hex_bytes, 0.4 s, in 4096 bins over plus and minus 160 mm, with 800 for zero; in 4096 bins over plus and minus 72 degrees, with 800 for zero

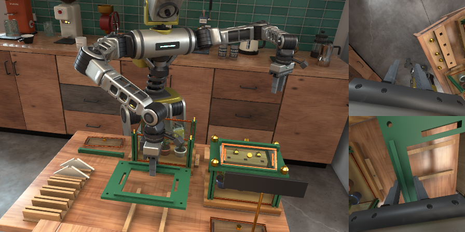R -42 607 783, 0 100 0, -14 0 -99, 31. L 474 456 1183, 0 100 0, -78 0 -63, 36. Base. Camera 735, 2 46 89, 100 -5 0

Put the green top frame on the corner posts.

7F9552512800800800FF8800800800800800800AB2800800800
